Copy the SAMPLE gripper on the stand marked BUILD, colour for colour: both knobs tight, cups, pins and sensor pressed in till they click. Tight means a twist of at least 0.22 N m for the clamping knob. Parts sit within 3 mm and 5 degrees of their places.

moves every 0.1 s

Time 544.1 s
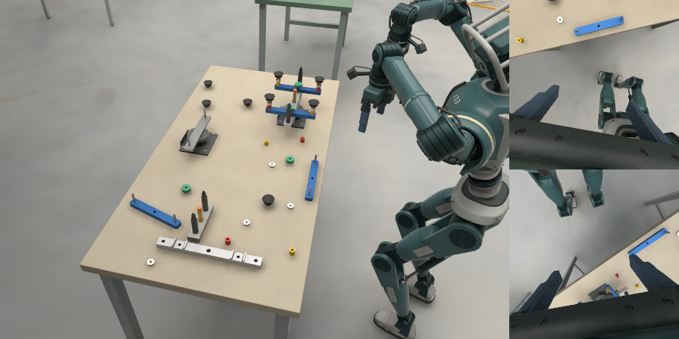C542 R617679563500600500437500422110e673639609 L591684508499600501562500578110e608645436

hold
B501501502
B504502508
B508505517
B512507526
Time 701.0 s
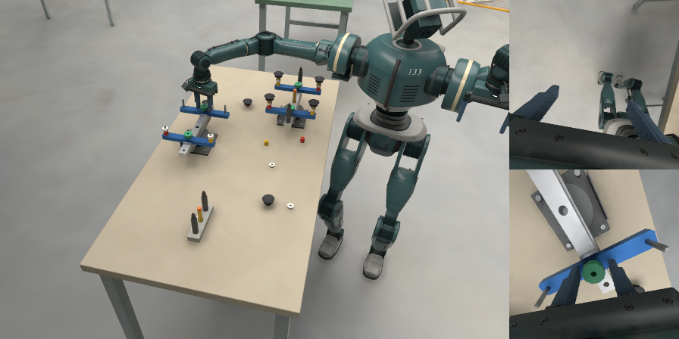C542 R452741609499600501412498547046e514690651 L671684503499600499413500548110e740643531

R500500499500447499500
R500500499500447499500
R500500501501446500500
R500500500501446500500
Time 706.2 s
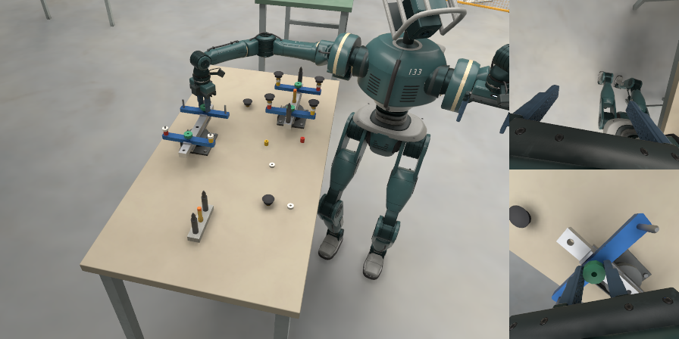C542 R452741609500600500561500421032e514691650 L671684503499600499413500548110e740643531

R499500500500554501500
R499500500500554501500
R499500500500553501500
R499500500500553501500
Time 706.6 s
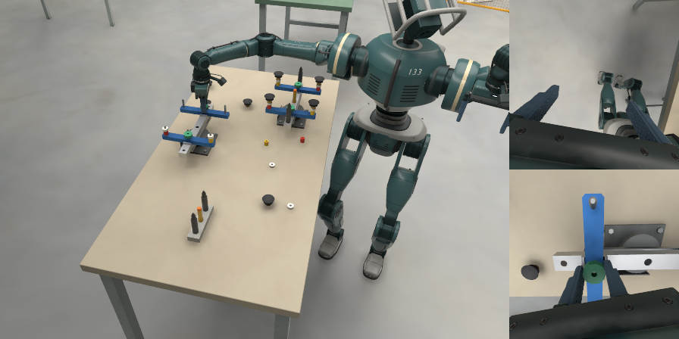C542 R452741609500600500488500401032e514691650 L671684503499600499413500548110e740643531

R499500500500554502500
R499500500500554502500
R499500500500554501500
R499500500499554501500e500497501
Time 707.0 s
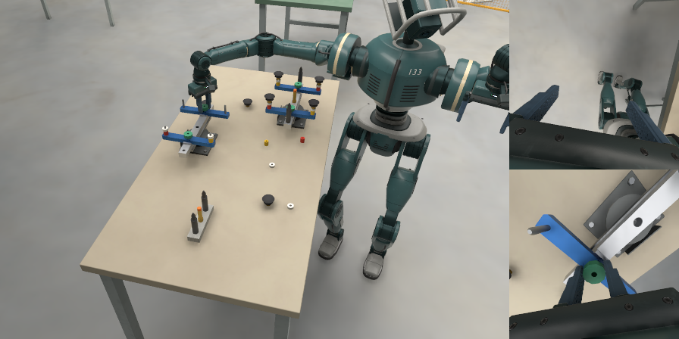C542 R452741609499600501427500431032e514691650 L671684503499600499413500548110e740643531

R499500500499554501500
R499500500499554501500
R499500500499553501500
R499500500499553501500
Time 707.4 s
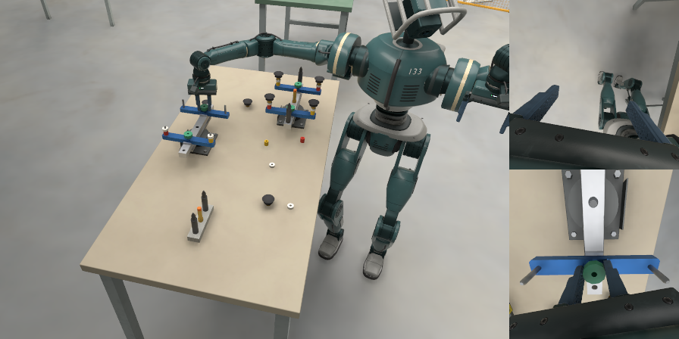C542 R452741609500600501401500512032e514691650 L671684503499600499413500548110e740643531

R499499500499554502500
R499499501500550502500
R499499501500532501500
hold
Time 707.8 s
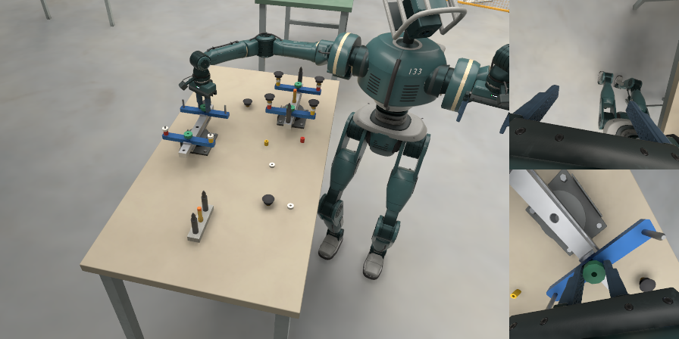C542 R452741609500600500424500565032e514691650 L671684503499600499413500548110e740643531

R499499500500502501500
hold
hold
R499499501500500501514
hold
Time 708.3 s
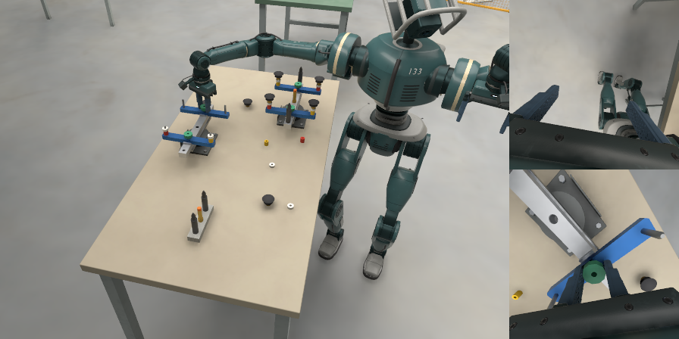C542 R452741609500600500424500565037e514691650 L671684503499600499413500548110e740643531

R500500500
hold
R501501499500496500500
R500500500501478500500
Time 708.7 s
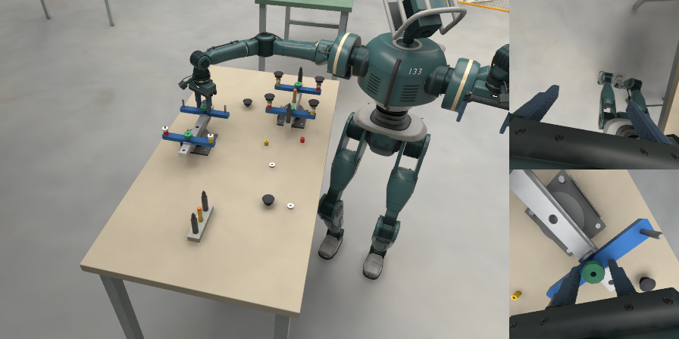C542 R451741609499600500424499565046e514691651 L671684503499600499413500548110e740643531

R500500500501459500500
R500500500500449500500
R500500500500447500500
R500500500501447500500
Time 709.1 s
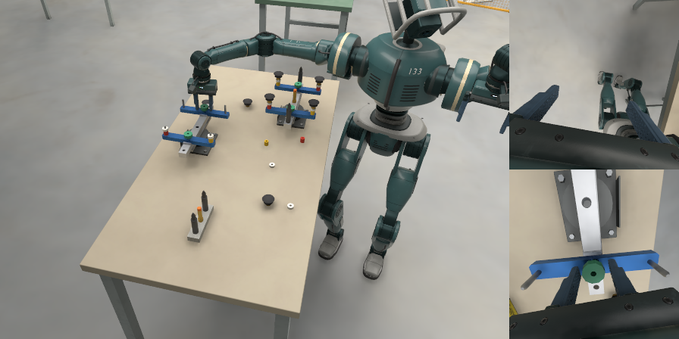C542 R452741609499600500400499502046e514690651 L671684503499600499413500548110e740643531

R500500500501447500500
R500500500501446499500
R500500500501446499500
R500500500500447499500
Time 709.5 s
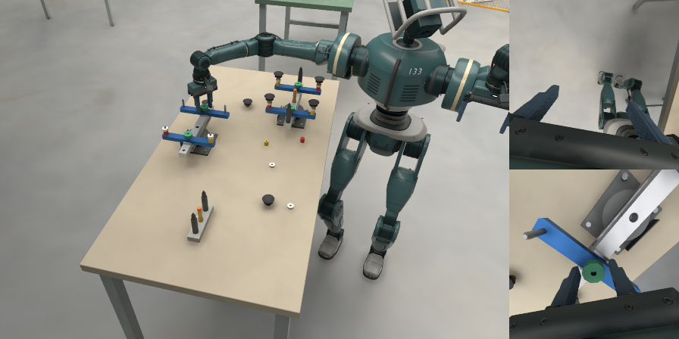C542 R452741609499600501428500431046e514691650 L671684503499600499413500548110e740643531

R500500500500447500500
R500500500500447500500
R500500500501447500500
R500500500501447499500
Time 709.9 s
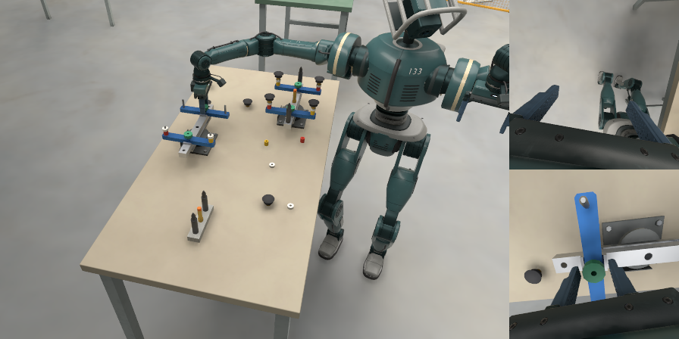C542 R452741609499600500497500400046e514691651 L671684503499600499413500548110e740643531

R500500500501447499500
R500500500501447500500
R500500500501447500500
R501500500501446500500
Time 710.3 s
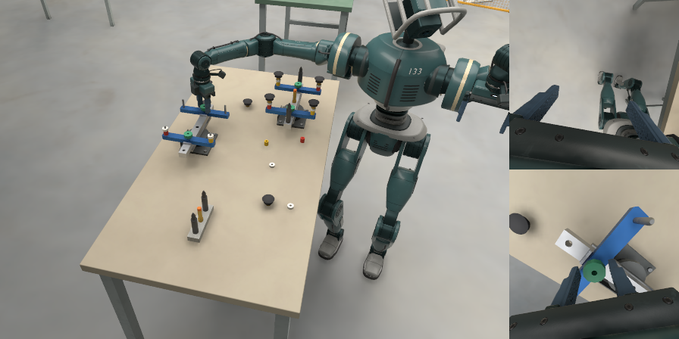C542 R452741609499600501568501427046e514691650 L671684503499600499413500548110e740643531

R500500500500446499500
R500500500501447499500
R500500500501447500500
R500500500500447500500
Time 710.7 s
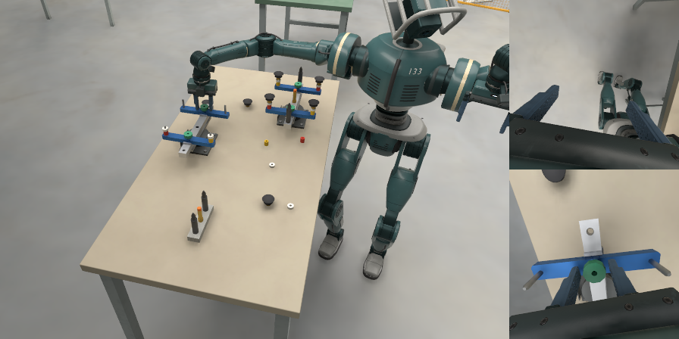C542 R452741609499600501600501496046e514691650 L671684503499600499413500548110e740643531

R500500501500447500500
R500500500501447500500
R500500500501447500500
R500500499501447499500
